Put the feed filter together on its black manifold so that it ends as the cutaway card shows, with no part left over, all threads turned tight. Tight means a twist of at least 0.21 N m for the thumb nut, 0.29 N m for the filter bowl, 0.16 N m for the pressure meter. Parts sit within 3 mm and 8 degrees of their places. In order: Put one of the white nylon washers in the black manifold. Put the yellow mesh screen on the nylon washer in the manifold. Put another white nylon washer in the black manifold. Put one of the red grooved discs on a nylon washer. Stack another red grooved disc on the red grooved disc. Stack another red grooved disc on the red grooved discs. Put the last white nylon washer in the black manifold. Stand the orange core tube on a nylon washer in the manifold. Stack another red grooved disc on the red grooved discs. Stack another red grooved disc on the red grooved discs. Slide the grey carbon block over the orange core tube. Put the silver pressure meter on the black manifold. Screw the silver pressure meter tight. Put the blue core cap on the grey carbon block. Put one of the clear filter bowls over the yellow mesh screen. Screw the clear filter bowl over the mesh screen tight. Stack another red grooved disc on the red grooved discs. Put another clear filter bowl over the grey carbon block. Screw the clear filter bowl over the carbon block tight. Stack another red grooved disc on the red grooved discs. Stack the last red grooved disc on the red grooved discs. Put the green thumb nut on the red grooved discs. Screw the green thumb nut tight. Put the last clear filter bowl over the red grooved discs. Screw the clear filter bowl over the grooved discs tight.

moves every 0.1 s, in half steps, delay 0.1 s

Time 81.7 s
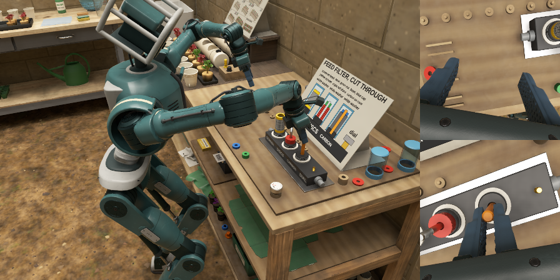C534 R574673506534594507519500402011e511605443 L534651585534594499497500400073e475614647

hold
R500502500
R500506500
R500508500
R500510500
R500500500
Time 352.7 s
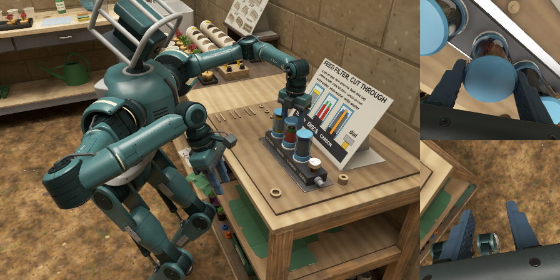C534 R500650421532594488464500407039e421614387 L566669526500600500555500416056e533619593

L502500501500616500500
L503500499500616500500
L503500499500616500500
L503500499500616500500
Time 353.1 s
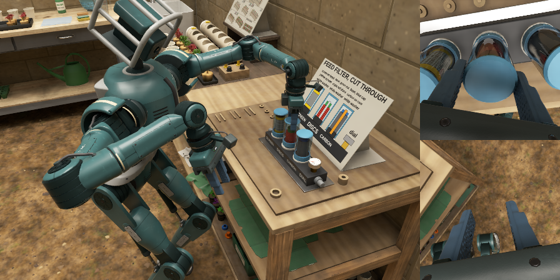C534 R500650421532594487464500407039e421614387 L566669526500600500464500407056e533620593

L501500498500618500500
L501500498500616500500
L501500498500616500500
L501500498500616500500
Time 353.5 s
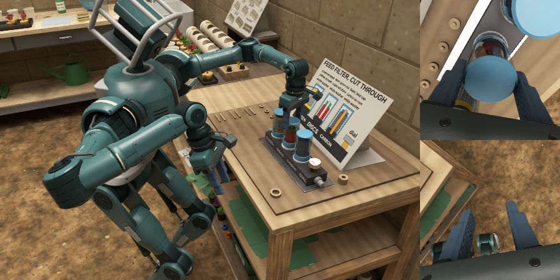C534 R500650421532594487464500407039e421614387 L566670526500600499407500464056e533621594

L501500498500618500500e500500500
L501500498500616500500
L501500498500616500500
L501500498500616500500
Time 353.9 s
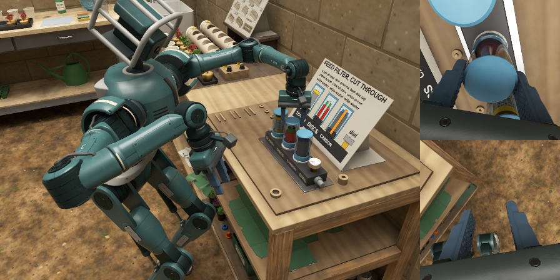C534 R500650421532594487464500407039e421614387 L566670526500600499407500537056e533622594

L499500497500616500500
L499500497500618500500
L499500497500618500500e500500500
L498500499500616500500
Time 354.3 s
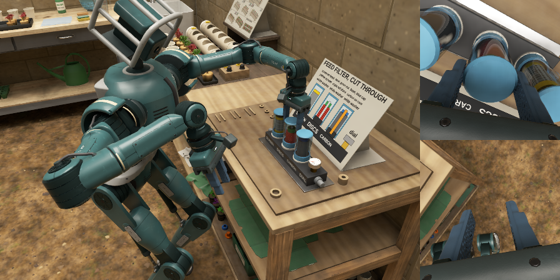C534 R500650421532594487464500407039e421614387 L566670526499600499465501594056e533623593

L498500499500616500500
L500500500500618500500
L500500500500616500500
L500500500500608500500
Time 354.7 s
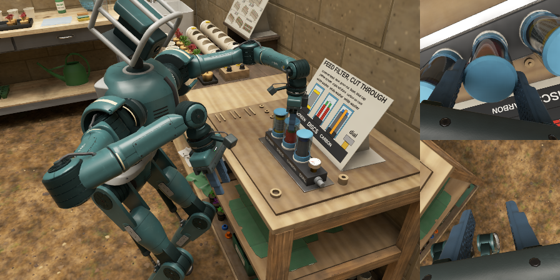C534 R500650421532594487464500407039e421614387 L566670526499600499556501583056e533624593

L500500500500570500500
L500500500500528500500
hold
hold
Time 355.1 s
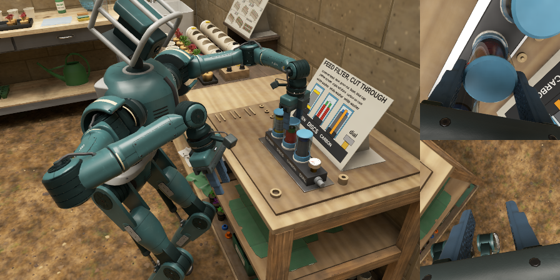C534 R500650421532594487464500407039e421614387 L566670526499600500579501561056e533624593

L500500500500498500510
hold
hold
hold
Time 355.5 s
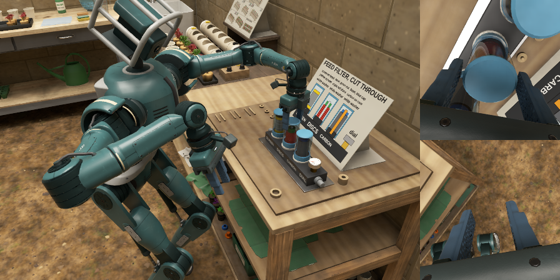C534 R500650421532594487464500407039e421614387 L566670526499600500579501562066e533624593

L500500500500494500500
L500500500500454500500e498494503
L500500500500412500500
L500500500500390500500
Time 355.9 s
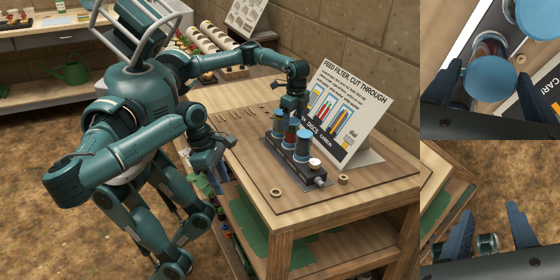C534 R500650421532594488464500407039e421614387 L566670526499600499555501583066e533624593

L500500500500386500500
L500500500500386500500
L500500500500386500500e498492503
L500500500500386500500
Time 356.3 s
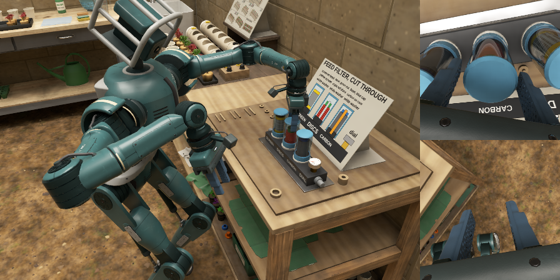C534 R500650421532594487464500407039e421614387 L566670526499600499487501599066e533623593

L500500500500384500500
L500500500500386500500
L500500500500386500500
L500500500501384498500e498492503
